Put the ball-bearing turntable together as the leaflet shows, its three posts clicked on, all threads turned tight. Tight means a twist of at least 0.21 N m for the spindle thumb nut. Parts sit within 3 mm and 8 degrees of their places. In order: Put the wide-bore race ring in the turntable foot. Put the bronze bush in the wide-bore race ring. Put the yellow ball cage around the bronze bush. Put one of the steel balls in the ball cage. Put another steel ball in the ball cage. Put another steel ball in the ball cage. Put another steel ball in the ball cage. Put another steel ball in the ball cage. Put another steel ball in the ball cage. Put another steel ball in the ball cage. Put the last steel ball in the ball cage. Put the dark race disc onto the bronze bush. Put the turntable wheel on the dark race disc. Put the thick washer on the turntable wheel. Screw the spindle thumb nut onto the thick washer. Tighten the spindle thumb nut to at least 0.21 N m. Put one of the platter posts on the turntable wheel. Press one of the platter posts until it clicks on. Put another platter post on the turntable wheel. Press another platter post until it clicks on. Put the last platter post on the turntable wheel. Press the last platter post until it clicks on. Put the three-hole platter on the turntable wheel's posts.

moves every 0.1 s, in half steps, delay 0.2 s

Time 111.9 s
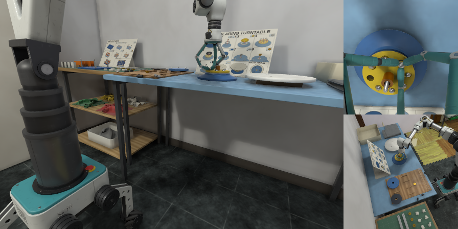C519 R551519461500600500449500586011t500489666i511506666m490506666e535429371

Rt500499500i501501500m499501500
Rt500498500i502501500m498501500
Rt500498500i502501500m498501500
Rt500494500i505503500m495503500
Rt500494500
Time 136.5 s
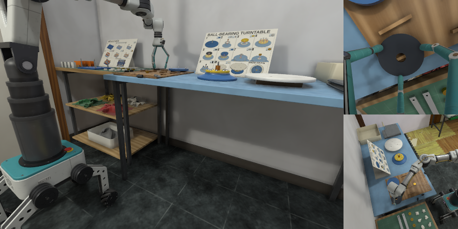C519 R477516575500600500400500496098t500447699i549529700m451527699e460436484

R521382465500512500500e520440474
R550396428500518500500e549446438
R578424391500522500500e574464400
R599460362500522500500e586482378
R609480349500520500500e584494369
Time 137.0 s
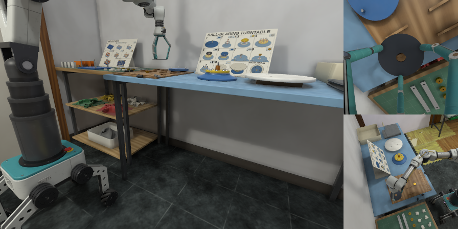C519 R482498569501600500400501503098t500447699i549529700m451527699e464426479

R611490347501518502500e573498367
R611492347498518501500
R609494347498518501500
R609494347498518501500
R611494347500518500500e533512379
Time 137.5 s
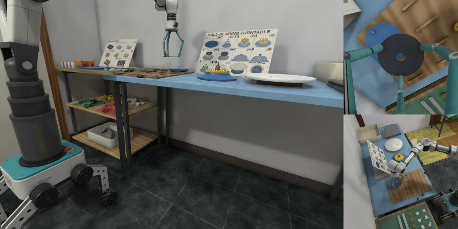C519 R504495540500600500401500516098t500447699i549529700m451527699e481424452

R610494345500518500500e524506385
R611494347500518500500
R611494347500518500500
R611496347498520501500
R611498347498522501500
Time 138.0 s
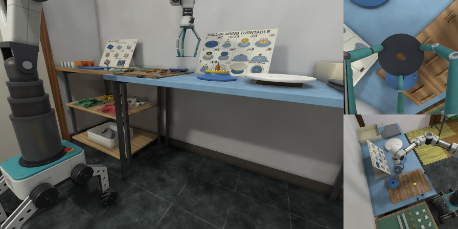C519 R526495511500600501404500528098t500447699i549529700m451527699e488425428

R611500347498520499500e500510432
R608502350499518498500e501510444
R600506360499516498500e498508457
R588508376499514498500e501508475
R568506402499512498500
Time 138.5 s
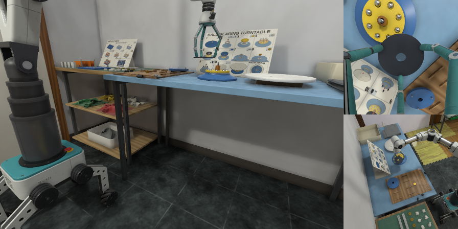C519 R549496481500600500409500540098t500447699i549529700m451527699e488427411

R549504428499508498500
R527500455
hold
hold
hold
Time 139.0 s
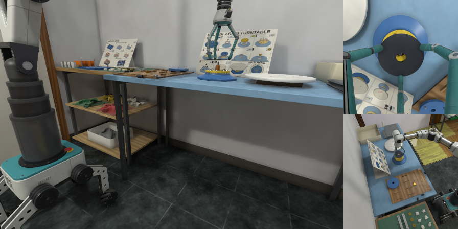C519 R561498465500600500411500546098t500447699i549529700m451527699e488429406

hold
hold
hold
hold
R494494502
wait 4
R496496499
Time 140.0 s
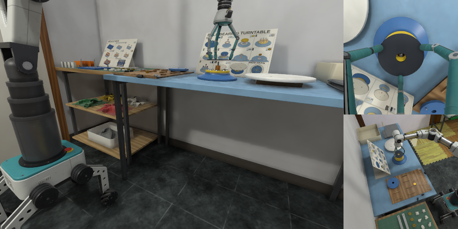C519 R561498465500600500411500546098t500447699i549529700m451527699e488429405

R496500499
R495504497
R495506497
R495508497
R496508499
R496508499
R496508499
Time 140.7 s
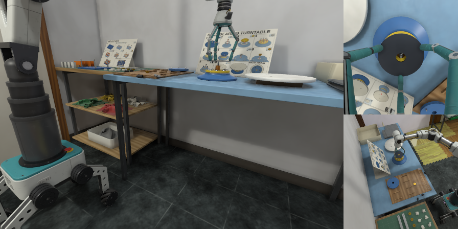C519 R561500465500600500411500546098t500447699i549529700m451527699e488429405

R496508499
R496508499
R496506499
R496506499
R496504499
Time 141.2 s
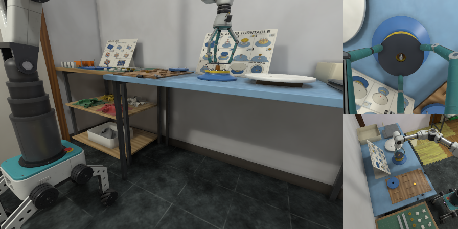C519 R561502465500600500411500546098t500447699i549529700m451527699e488430405

hold
R494498500
R493496498
hold
hold
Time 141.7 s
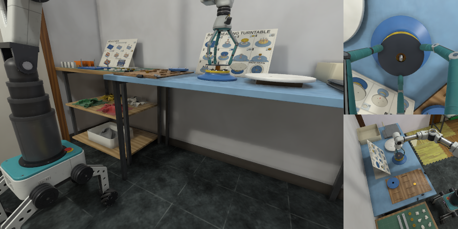C519 R561504465500600500411500546098t500447699i549529700m451527699e488431405

R498494499
hold
R498496501
hold
hold
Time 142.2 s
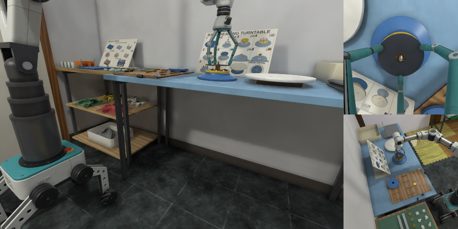C519 R561504464500600500411500546098t500447699i549529700m451527699e488431405

R494494500
hold
R493494498
hold
R497496497
hold
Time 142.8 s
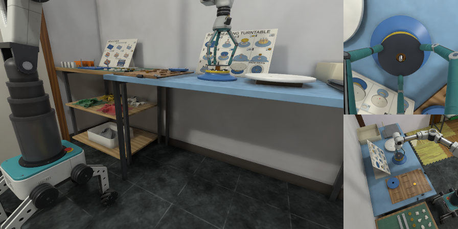C519 R561505465500600500411500546098t500447699i549529700m451527699e488431405

R498496499
hold
R496496501
hold
R496498499
R496500499
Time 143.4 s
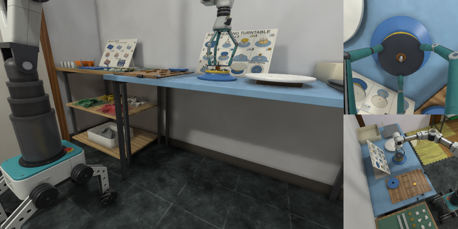C519 R561505464500600500411500546098t500447699i549529700m451527699e488431405

R496504499
R496506499
R496508499
R496508499
R496508499
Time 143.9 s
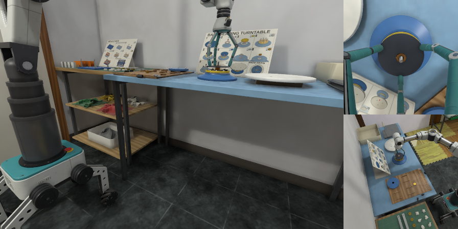C519 R561506465500600500411500546098t500447699i549529700m451527699e488431405

R496506499
hold
hold
hold
hold
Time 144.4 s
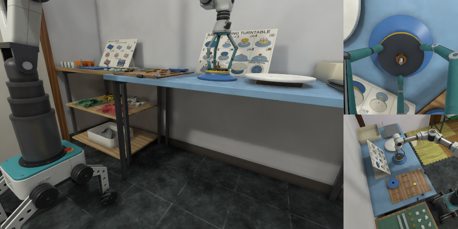C519 R561509465500600500411500546098t500447699i549529700m451527699e488432405

R496498499m521489498
Rt500505501i489493501m510495501
R496498499500500500500t500484502i509505502m490506502
Rt500472500i523513500m477514500
Rt500468499i527516499m473517499
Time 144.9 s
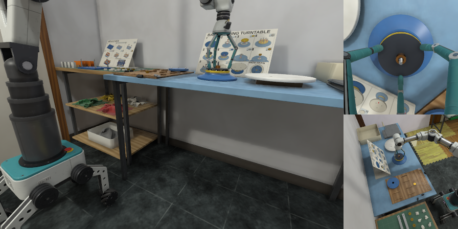C519 R561509465500600500411500546098t500447699i549529700m451527699e488432405

Rt500483498i519511497m483510498
Rt500495499i505503499m495503499
hold
R496492499t500501500i498499500
R496478499
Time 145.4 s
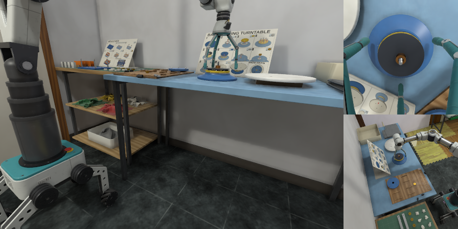C519 R561509465500600500411500546159t500415699i575543699m426543700e488432405

R492458502
R482444526
R466440555e500476531
R442458597
R424480629
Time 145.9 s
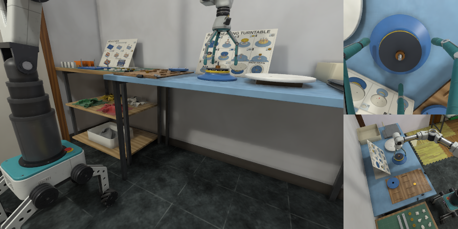C519 R560503466500600500411500546157t500415699i573542699m426543699e488431405

R411500649
R405510659
R404512662e495498601
R404512662
R404512662
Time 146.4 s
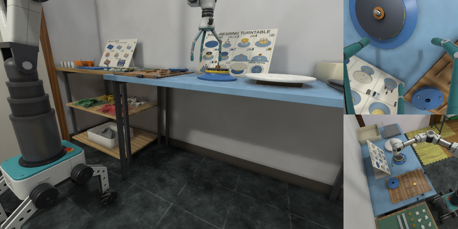C519 R546501492500600500411500546157t500415699i573542699m426543699e489429416

R404514662
R405514659e471508628
R408514654e463504635
R416510640
R428506620
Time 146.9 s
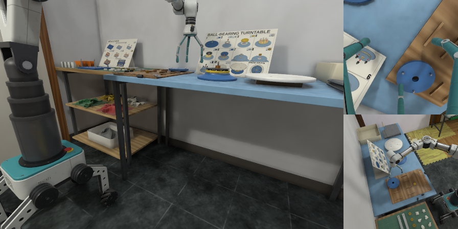C519 R528504524500600499411500546157t500415699i573542699m426543699e486429439

R444506590
R459504563
R475502536
hold
hold
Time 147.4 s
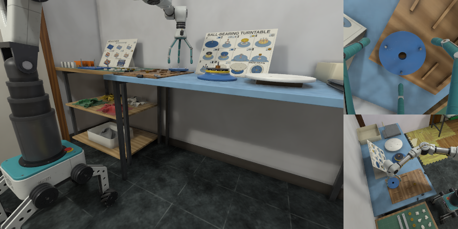C519 R516506544500600500411500546157t500415699i573542699m426543699e479429458

R496496501
hold
hold
R497516497
R497534497
R497546497
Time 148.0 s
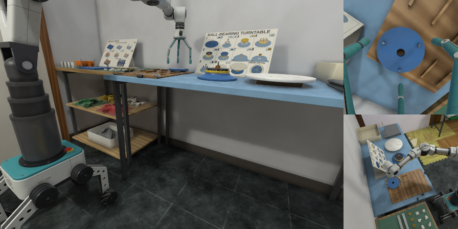C519 R515506546500600500411500546157t500415699i573542699m426543699e477430461

R498544499
R498540499
R498532499
R496524499
R496512499
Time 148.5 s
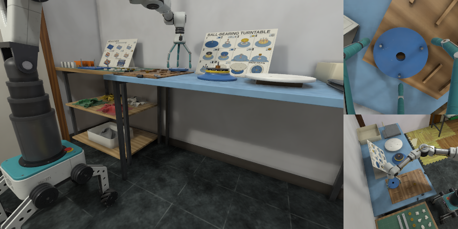C519 R515514546500600500411500546157t500415699i573542699m426543699e478434461

hold
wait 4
R497496497
hold
hold
hold
